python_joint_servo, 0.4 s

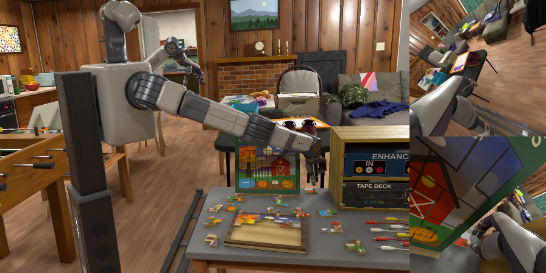R joints 61 38 -78 49 91 -32 -33, 715 -329 56, 10 -9 -99, 84 53 3, 17, tips 15 31 125, 24 63 126, 6 63 125, -10 40 66, -22 39 59. L joints 75 57 -44 110 66 -98 40, 551 296 446, 0 0 -100, -100 0 0, 96, tips 15 12 123, 21 -106 124, 4 -106 125, -13 -107 122, -28 -104 102. Torso joints 754. Base. Camera -387 -1172 611, 54 80 -25, 82 -57 -6
right.servo_j([1.058, 0.655, -1.359, 0.847, 1.584, -0.559, -0.581])
right.gripper.move(0.017)
right.move_thumb(0.015, 0.031, 0.125)
right.move_index(0.024, 0.063, 0.126)
right.move_middle(0.006, 0.063, 0.125)
right.move_ring(-0.010, 0.040, 0.066)
right.move_little(-0.022, 0.039, 0.059)
left.servo_j([1.317, 0.991, -0.765, 1.915, 1.149, -1.712, 0.702])
left.gripper.move(0.096)
left.move_thumb(0.015, 0.012, 0.123)
left.move_index(0.021, -0.106, 0.124)
left.move_middle(0.004, -0.106, 0.125)
left.move_ring(-0.013, -0.107, 0.122)
left.move_little(-0.028, -0.104, 0.102)
torso.move(0.754)
base.move(0.000, 0.000, 0.000)

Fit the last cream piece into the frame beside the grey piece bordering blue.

right.servo_j([1.039, 0.635, -1.345, 0.812, 1.598, -0.549, -0.619])
right.move_thumb(0.015, 0.030, 0.125)
right.move_middle(0.006, 0.063, 0.126)
right.move_ring(-0.010, 0.040, 0.065)
right.move_little(-0.021, 0.039, 0.059)
